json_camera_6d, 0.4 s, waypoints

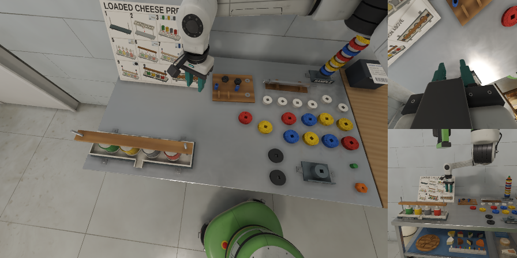R 6 -161 513, 0 36 93, 85 49 -19, 36. Base. Head -24 69. Camera 583, 0 -36 -93
{"arm": {"position": [0.006, -0.161, 0.513], "rotation": [0.523, -0.793, 0.312, 0.852, 0.488, -0.190], "gripper": 0.036}, "base": [0.000, 0.000, 0.000], "head": [-0.419, 1.200]}

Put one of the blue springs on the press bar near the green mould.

{"arm": {"position": [0.079, -0.221, 0.554], "rotation": [0.129, -0.925, 0.357, 0.992, 0.122, -0.043], "gripper": 0.036}, "base": [0.000, 0.000, 0.000], "head": [-0.418, 1.199]}
